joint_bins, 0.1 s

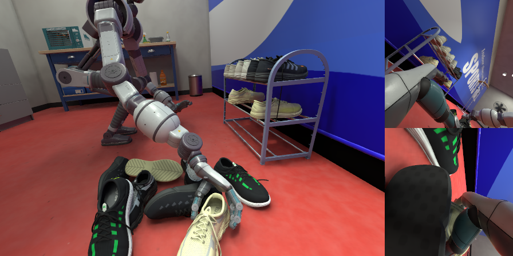R joints 53 44 -6 40 -22 -27 29, 562 -956 52, -31 -70 -64, 94 -35 -7, 98, tips 21 -2 153, 30 117 155, 6 117 155. L joints 47 36 -49 81 -3 57 99, 524 43 203, -18 -98 5, -91 15 -38, 119, tips 21 13 152, 30 -130 154, 6 -130 154. Torso joints 7. Camera 488 -1363 501, 8 94 -33, 99 -11 -8

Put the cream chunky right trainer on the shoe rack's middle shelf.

128 128 128 128 128 128 128 209 128 129 128 128 128 128 128 128 128 128 128 128 128 128 128 128 255 128 128 128 128 128 128 128 128 128 128
